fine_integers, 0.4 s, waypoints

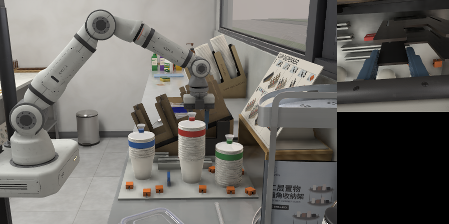R 650 120 151, 0 1 -100, 100 5 0, 45. Camera 602 -1214 573, -5 96 -26, 100 5 -1
65023,11971,15128,-21608,-22768,-86,4513

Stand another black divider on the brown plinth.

65010,11962,29534,-26208,-18161,-1340,3576
